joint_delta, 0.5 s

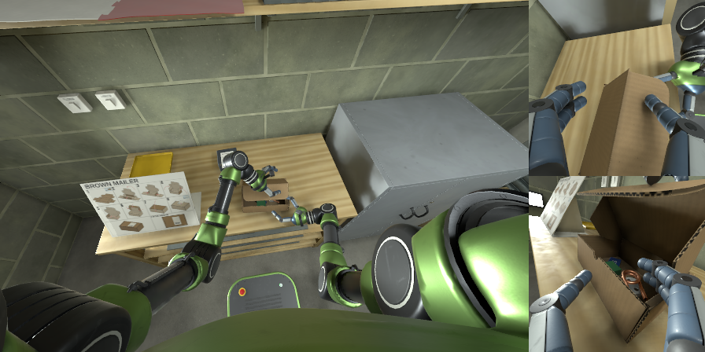R joints 24 -3 68 66 -102 -40, 467 -140 79, 66 74 -10, 73 -61 30, 68, tips 0 -44 145, 12 37 147, -12 45 146. L joints -23 17 88 46 -109 17, 527 -127 209, 28 -69 -66, -94 -6 -33, 82, tips 0 49 146, 12 -50 147, -12 -50 147. Torso joints 753. Base. Head -9 57. Camera 100 -11 926, 54 -8 -84, -15 -99 0

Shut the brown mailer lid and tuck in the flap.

R501505490503495506502t500500500i500513499m500491500 L505514441497513465506t500506500i500500500m500501500 B500500500 E500500
